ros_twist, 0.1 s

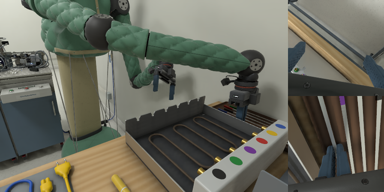R 1005 134 22, 12 -2 -99, 14 99 0, 5. L 695 61 54, 42 -53 -74, 12 84 -53, 110. Camera 1136 -480 326, -67 63 -38, 68 73 2

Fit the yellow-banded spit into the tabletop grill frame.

right_twist: {linear: {x: -0.062, y: 0.003, z: 0.156}, angular: {x: 0.00, y: 0.00, z: 0.00}}
right_gripper: {position: 0.000}
left_twist: {linear: {x: 0.000, y: 0.000, z: 0.000}, angular: {x: 0.00, y: 0.00, z: 0.00}}
left_gripper: {position: 0.110}
